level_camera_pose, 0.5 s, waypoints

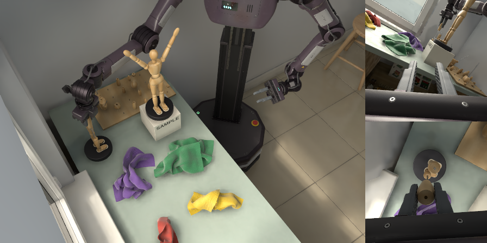R -401 1210 868, -16 99 7, 45 0 89, 25. L 336 1366 1108, -89 -12 -45, -36 -43 83, 30. Base. Camera 2207, -1 82 58, 100 2 0
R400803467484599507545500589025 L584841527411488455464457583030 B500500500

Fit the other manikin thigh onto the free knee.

R400806467484598508545500589016
